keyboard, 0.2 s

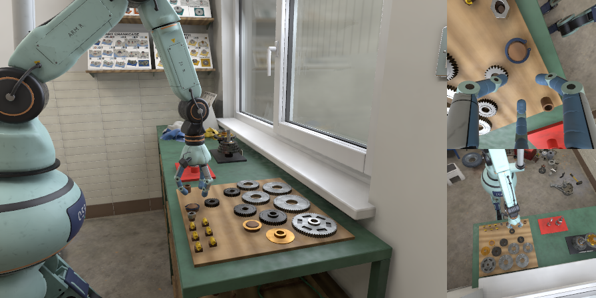R -90 351 839, 0 100 0, -69 0 72, 55, tips 0 -35 146, 31 17 146, -31 18 146. Base. Camera 403, 0 26 97, 100 2 0

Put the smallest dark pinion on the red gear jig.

> d13 s5 e1
